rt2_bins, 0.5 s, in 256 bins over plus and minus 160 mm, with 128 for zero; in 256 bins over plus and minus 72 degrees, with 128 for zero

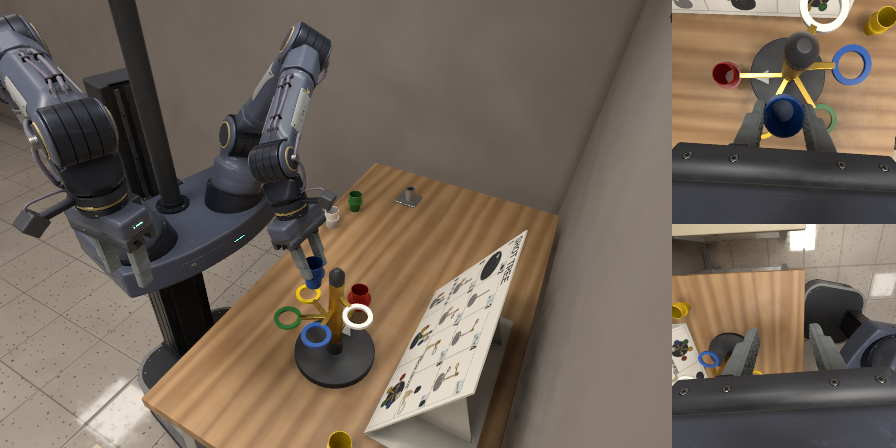R 422 -300 359, 0 0 -100, -97 -25 0, 54. L 515 -2 221, 36 6 -93, 16 -99 -1, 38. Base. Camera 956 -454 816, -51 60 -61, 75 66 2

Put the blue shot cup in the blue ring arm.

0 128 128 128 128 128 128 131 180 76 128 128 128 138 184 128 128 128
